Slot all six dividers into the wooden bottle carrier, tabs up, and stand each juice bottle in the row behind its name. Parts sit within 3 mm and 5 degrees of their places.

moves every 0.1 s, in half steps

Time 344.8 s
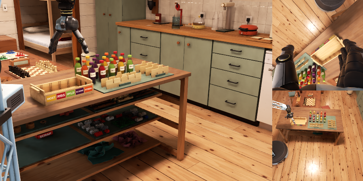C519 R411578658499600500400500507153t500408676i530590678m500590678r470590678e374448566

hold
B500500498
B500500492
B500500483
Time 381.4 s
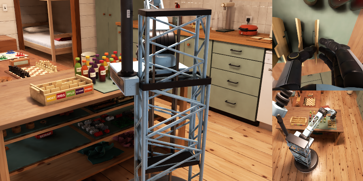C519 R515638846487598515436480574004t500485676i530512678m500513678r470515678e523504740

Rt500505500i500495500m500495500r500496500
Rt500501500i500495500m500499500r500495500
hold
Rr500495500
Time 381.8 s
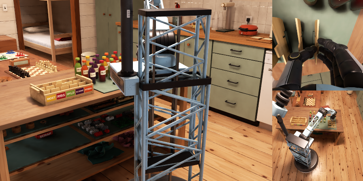C519 R515638846487598515436480574003t500486676i530507678m500513679r470510678e523504740

Rt500503499m500497499r500501500
Rt500506498i500498499m500495498r500499499
Rt500510496i500496498m500493497r500498498
R500496500t500511495i500496498m500492497
R500480500r500497499
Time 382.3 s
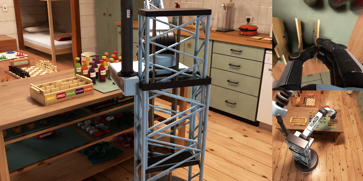C519 R515638846487598515435480574000t500489675i530504677m500513679r470508676e523504740

R500460500t500508496i500498499m500491497
R497432494500498500500
R492408488t500507497
R483394483500496500500
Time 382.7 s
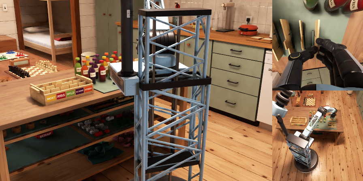C519 R514626845487598515435480573000t500490675i530503676m500513679r470506676e523497736

R479390478497494500500
R477390475497492500500
R474394473500490500500e487442452
R459412457500486500500
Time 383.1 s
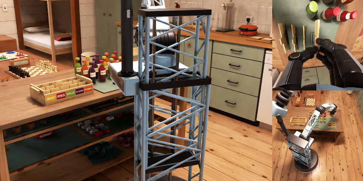C519 R509601839486598515430480569000t500490675i530502676m500513679r470506676e521484726

R443438441497480500500
R428468428497476500500
R424488420499474499500
R420498416500474500500
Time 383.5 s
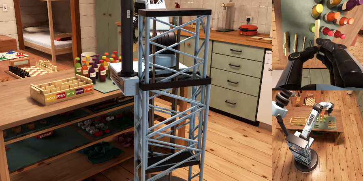C519 R494595824484598512420480556000t500490675i530502676m500513679r470506676e518473715

R420500416497474500500
R421500418497474500500m500489496
R420500419497472500500
R418500418499472501500
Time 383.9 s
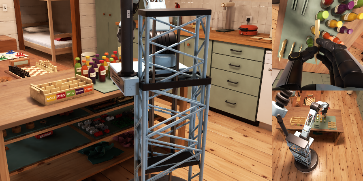C519 R478595807482598508410481540000t500490675i530502676m500513679r470506676e514466707

R421500418499474501500
R420500416500474500500
R420500416499474499500
R420500416497474500500
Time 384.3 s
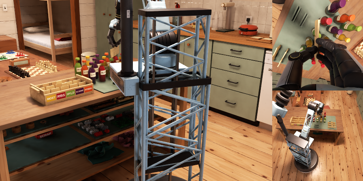C519 R461595790482598505404481522000t500490675i530502676m500513679r470506676e511461699

R421500418499474501500
R421500418500472500500e475484468
R420498416500472500500
R418500418497472500500
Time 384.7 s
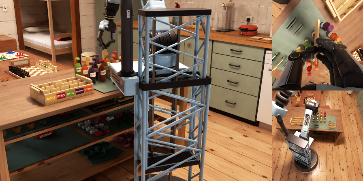C519 R445595772481598501402481503000t500490675i530502676m500513679r470506676e506458692

R420500419497474500500
R420498419499474501500
R420500416500474500500
R421502418500474500500
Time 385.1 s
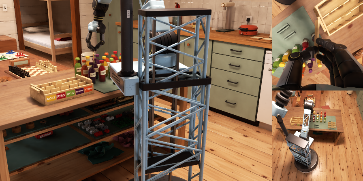C519 R428595755481598497403481485000t500490675i530502676m500513679r470506676e502457688

R421506418499474501500
R420514419499474501500t500506498m500489495
R423524419500474500500
R424532420500474500500
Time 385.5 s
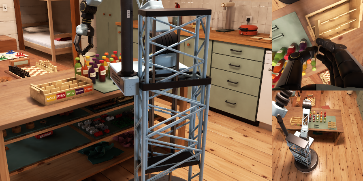C519 R412598738482598494407481467000t500489675i530502676m500513679r470506676e496457686

R424536420499474501500
R423534422499474501500
R424534423500476500500e446520499
R424534420500476500500e444522496
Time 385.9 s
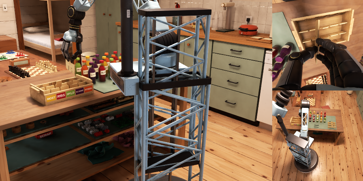C519 R396606722484598490415481451000t500489676i530502676m500513679r470506676e486461687

R425536419499474501500e446526499
R427538423499476501500e446530502
R432540432500478500500
R452542449501484501500
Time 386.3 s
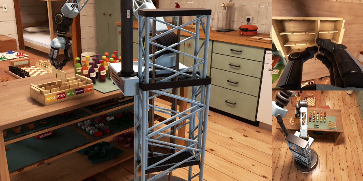C519 R382614707486598487424481438000t500489676i530502676m500513679r470506676e474467686

R472542471500490503500
R492528488
hold
hold
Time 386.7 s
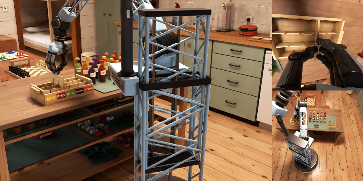C519 R380619704485598487426480436000t500489676i530502676m500513679r470506676e470471688

hold
hold
hold
R501510499501500499500
R501524499503500497500
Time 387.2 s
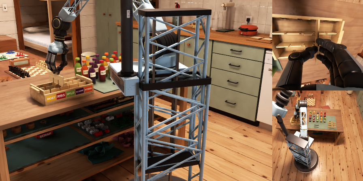C519 R380619705485598487426480436000t500489676i530502676m500513679r470506676e469471688

R502532496504498496500
R503532497
R503532500
R501534501
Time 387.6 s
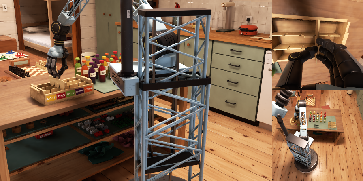C519 R380626704487599489426483435000t500489676i530502676m500513679r470506676e466474688

R500542500
R500546500
R500544500
R500538500
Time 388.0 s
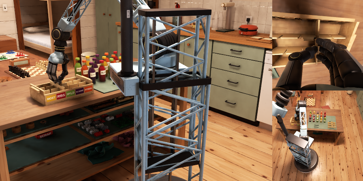C519 R380635704488599489426483435000t500489676i530502676m500513679r470506676e462479691

R500522500
hold
hold
hold
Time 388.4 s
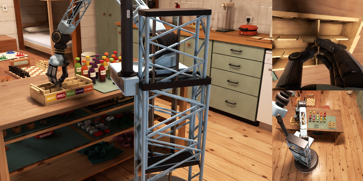C519 R380638704487599489426483435000t500489676i530502676m500513679r470506676e460480692

R500502500t500505498m500491497
Rt500502499m500497499
Rt500499500m500501500
R501498501i500501500r500501500
R503480500t500499500i500502500m500501500r500502500
R507456504500502500500t500499500
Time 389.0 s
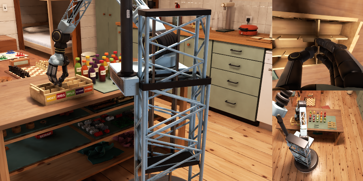C519 R380636704487599489426483435004t500488676i530503676m500515679r470507676e461480692

R526438522500508500500t500497500i500504500m500503499r500504500
R549436542500516500500t500493500i500510501m500506499r500508501
R568448560500520500500t500490500i500515501m500508499r500512501
R578462570500524500500t500488500i500517502m500510500r500514502
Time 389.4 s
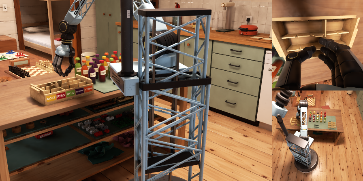C519 R391624714486599491419483443016t500481676i530514677m500521678r470516677e472471690

R582472574499526499500t500489500i500514501m500508500r500512501
R583472575500526500500m500504500r500507501e552472503
R583472573500524500500e552474500
R583470573500524500500e552476500
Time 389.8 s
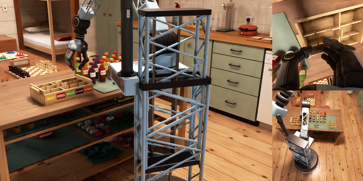C519 R405619727484598493411483457030t500473676i530525678m500526678r470525678e483465691

R585472574499526499500
R583472575500526500500
R582474574500526500500
R582476574500526500500
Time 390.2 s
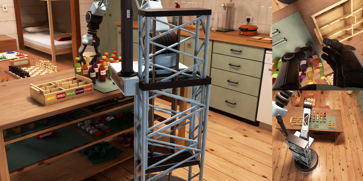C519 R425612744483598496404482477031t500472676i530525678m500526678r470525678e494461692

R585484574500526500500
R586492575500526500500
R586498575500526500500
R585500577500526500500
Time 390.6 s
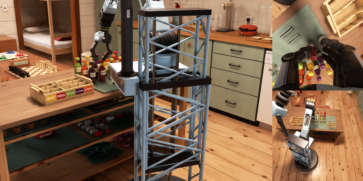C519 R442611760482598499402482495031t500472676i530525678m500526678r470525678e503460694

R585500577501526499500
R586500575501528499500
R585500574500528500500
R586500575500526500500e524510522
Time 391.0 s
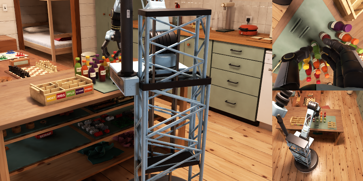C519 R459611776482598503403482514031t500472676i530525678m500526678r470525678e509462699

R586500575500526500500e519512523
R583500575503526500500
R586500575503526500500
R586500575500526500500
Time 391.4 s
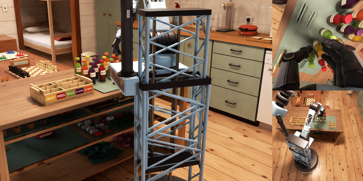C519 R477611791483598506407481532031t500472676i530525678m500526678r470525678e514464704

R586500575500528500500
R583500575501528501500
R585500574501526501500
R586500575501526499500
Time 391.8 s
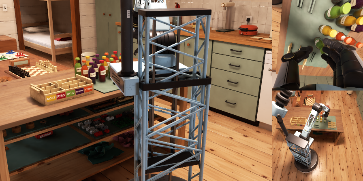C519 R494611807483598509415481549031t500472676i530525678m500526678r470525678e519469711

R583504575501526499500
R582512574501526501500
R579530571501524501500
R578548567500524500500
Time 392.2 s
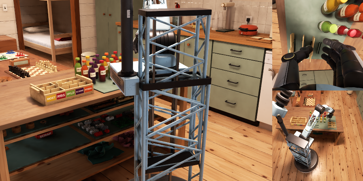C519 R511615822485598512425481564031t500472676i530525678m500526678r470525678e524477719

R568558562501522499500e512556553
R564558558503520500500e510556548
R553548546503516500500e512546538
R537536533503512500500
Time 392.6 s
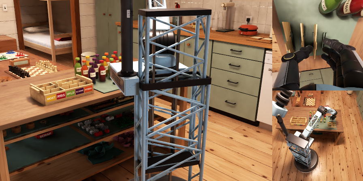C519 R523626833487598514434481573031t500472676i530525678m500526678r470525678e527488730

R519518517
hold
hold
hold
